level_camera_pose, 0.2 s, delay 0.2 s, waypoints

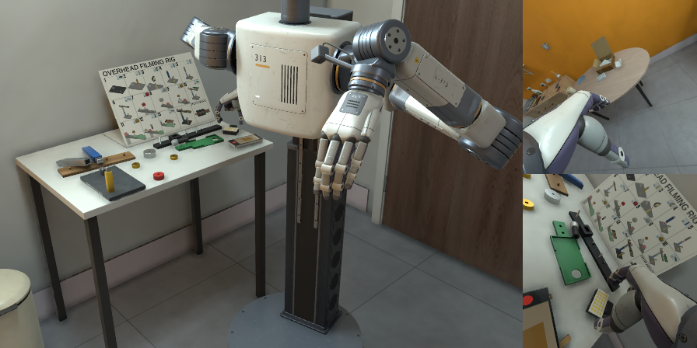R -124 783 2048, 2 100 5, -95 0 31, 72, tips 15 3 125, 24 90 126, 7 90 125, -10 40 66, -21 39 59. L 124 408 817, 0 100 0, 54 0 84, 96, tips 15 12 123, 21 -106 124, 4 -106 125, -13 -107 122, -28 -104 102. Base. Camera 841, 0 45 90, 100 0 0
R469696762502600505405500531072t500500500i500500500m500500500r500500500l500500500 L531602454500600500554500584096t500500500i500500500m500500500r500500500l500500500 B500500500

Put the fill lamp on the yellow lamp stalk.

R469698762502600505405501530072t500501500
